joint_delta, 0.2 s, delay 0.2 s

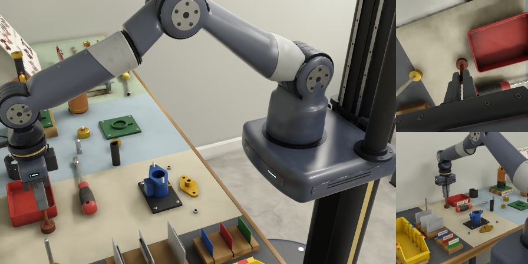R joints -1 65 44 0 71 1, 686 12 939, 0 0 -100, 0 -100 0, 7. Torso joints 563. Base. Camera 667 758 1519, -35 -78 -52, -91 40 0

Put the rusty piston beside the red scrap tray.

R500500502500498500523 B500500500
